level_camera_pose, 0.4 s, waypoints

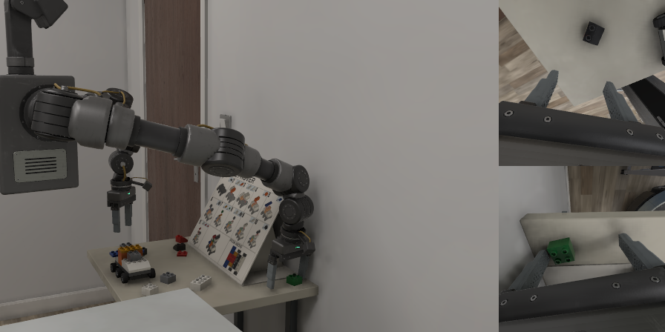R 110 551 1414, -10 99 10, -77 -1 -64, 109. L -406 479 1682, 0 100 0, -23 0 -97, 71. Base. Camera 571, 0 16 99, 100 -1 0
R528638604490599510423499436109 L399620671500600500477500403071 B500500500

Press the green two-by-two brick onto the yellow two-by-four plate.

R528638604491599510423499436069
